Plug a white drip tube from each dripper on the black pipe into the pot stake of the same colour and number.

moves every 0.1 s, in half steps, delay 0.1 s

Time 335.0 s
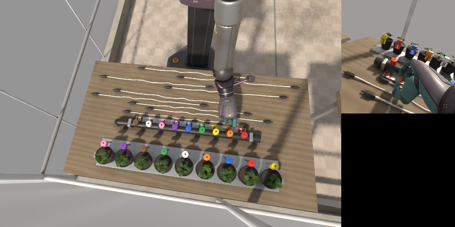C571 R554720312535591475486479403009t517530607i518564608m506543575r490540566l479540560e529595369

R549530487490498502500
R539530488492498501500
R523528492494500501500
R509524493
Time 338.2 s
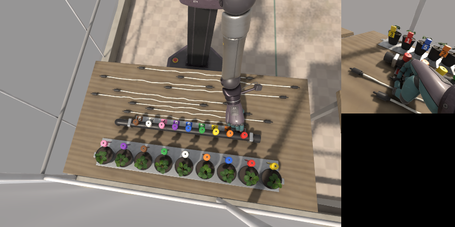C571 R563730309535592481487485402000t519535606i519556608m506544572r490540564l479539558e533603366

Ri506473476m500500497r500500497
Rt504529478i507472476m500500497r500500497l500500498
Rt503529477m500500497r500500497l500500498
Rm500500497r500500497l500500498
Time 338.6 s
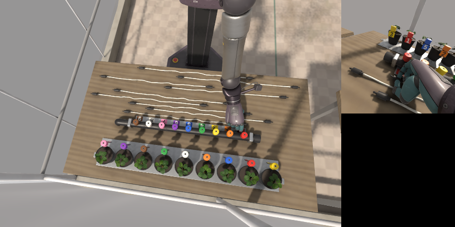C571 R563730310535592481487485402000t519536606i518557608m506544569r490540561l479540555e533603366

hold
Rt504529476i508471474m500500497r500501497l500501498
hold
R498498502m500500497l500501498
R498488502
R498476502m500501498r499501499l500501498
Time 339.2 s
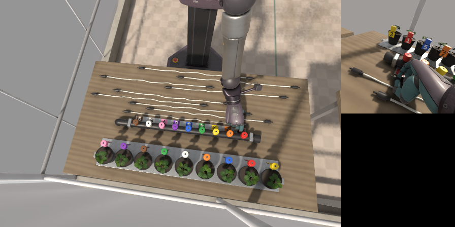C571 R563730310535592481487485402000t519537606i518557608m506544564r491541557l478541552e533603367

R494468503t503526480i507472478m500501498
R491462505498500500500t502523484i506475482m500501498r500501498l500501498
R485464508497498507500t501519488i505478486m500501498r500501498
R479462511494494515500t501515491i504482489l500501499
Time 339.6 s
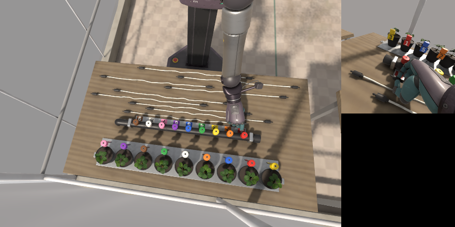C571 R561724310534592481487484402000t519536606i518556609m506545561r490542555l478542550e533597368

R468454517490488528500i504483489r499502500
R455440521486484539500
R433428512483482547500m500500501l500499501
R419426496481482549500t501518489i504482488
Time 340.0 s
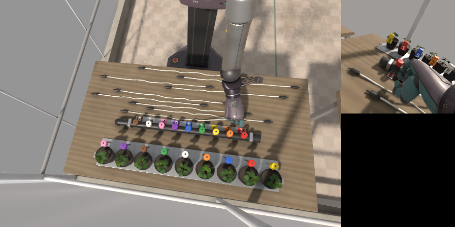C571 R554715313517596476499476403001t519535607i518556609m506546561r489544555l478543550e539588373

R414434479480480552500t502521486i505480485e539462532
R421446470480480554500t501518489i504483488e546482523
R428456462478478558500t501517490i504484489l501500500e551498517
R431462458477478560500t502520488i505481487
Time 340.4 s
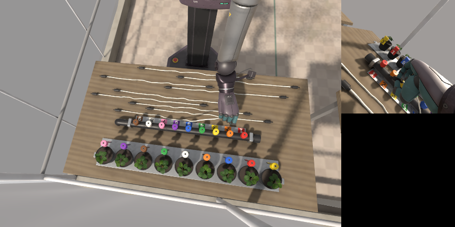C571 R540706308494594466517468407001t519535607i518556609m506546562r489544555l477542550e546583378

R426464451477478560500t501517490i503484489
R421464447477478560500t502520488i505481487m500499501
R414462440477478560500t502523485i505478484
R411464435477476562500t502520487i504481486
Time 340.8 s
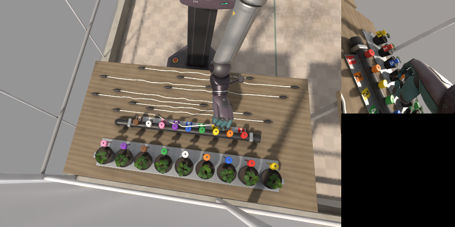C571 R524698297465579450545467417000t519535607i518556609m506545562r489544555l478542550e552587378

R409464431477476562500t502523485i505478484
R407466431477476562500t503525482i506476481
R407468433477478560500t504528479i507474478
R411474437476478558500t504530476i507472475
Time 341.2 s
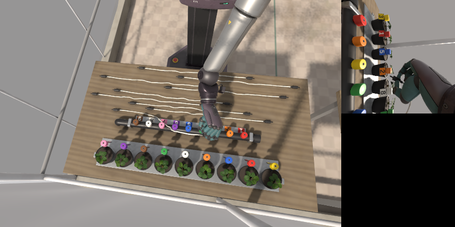C571 R510692286450558436564476427000t519535607i518556609m506545563r489544555l478542550e552597374

R422488441480480552500t504531474i508471473
R436504449482484543500t504529476i508472475
R456520460488488530500i508471474
R472526474491492520500t503526479i507473477
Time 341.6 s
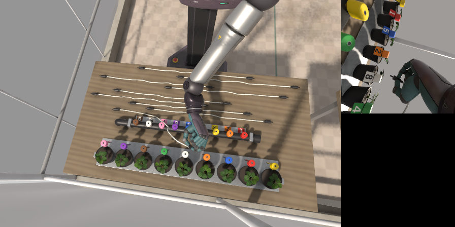C571 R497690275444533424578489438000t519537607i518557609m506545563r489544555l478542550e549610368

R484520486t503523483i506475481m500501499
Rt502519487i505479485m500501498r500501499l500501499
Rt501515490i504483489r500500499
Rm500499500
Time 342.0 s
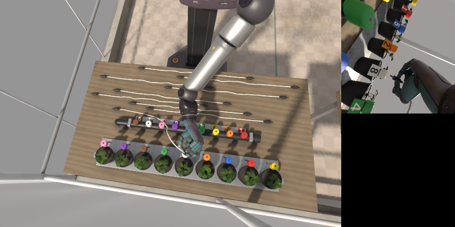C571 R494693272444528422580492440000t519536607i518557609m506546561r489544555l478543550e548614367

Rm500500501r500499500l501499501
hold
hold
hold
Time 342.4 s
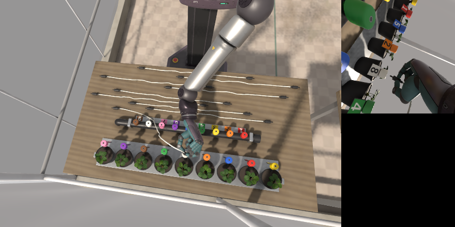C571 R494693272444528422580492440000t519536607i518556609m506546562r490543555l478542550e548614367

hold
hold
hold
hold
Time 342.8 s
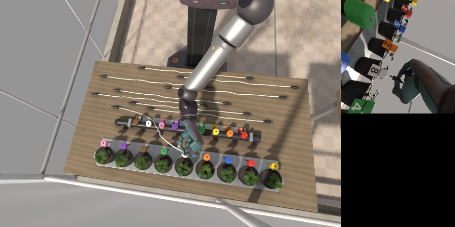C571 R494693272444528422580492440000t519535607i518556609m506546562r490543555l478542550e548614367

hold
hold
hold
hold
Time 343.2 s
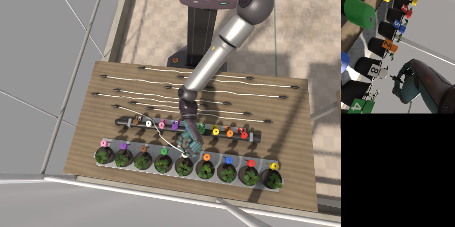C571 R494693272444528422580492440000t519535607i518556609m506546562r490543555l478542550e548614367

hold
hold
hold
hold
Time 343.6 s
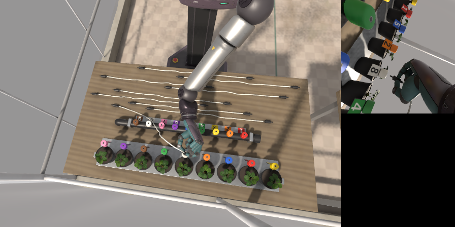C571 R494693272444528422580492440000t519535607i518556609m506546562r490543555l478542550e548614367

hold
hold
hold
hold
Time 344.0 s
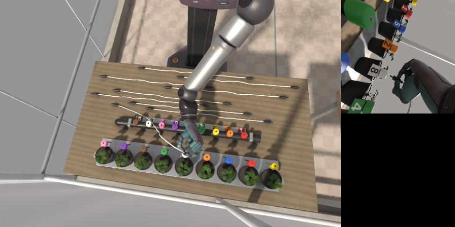C571 R494693272444528422580492440000t519535607i518556609m506546562r490543555l478542550e548614367

hold
hold
hold
hold
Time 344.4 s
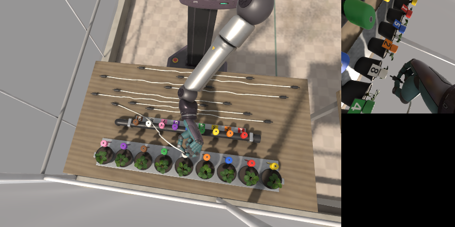C571 R494693272444528422580492440000t519535607i518556609m506546562r490543555l478542550e548614367

hold
hold
hold
hold
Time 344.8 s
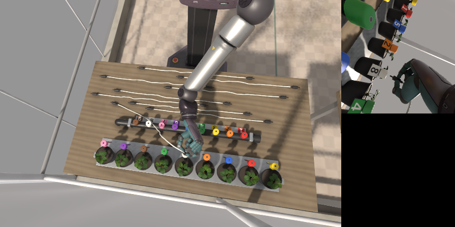C571 R494693272444528422580492440000t519535607i518556609m506546562r490543555l478542550e548614367

hold
hold
hold
hold
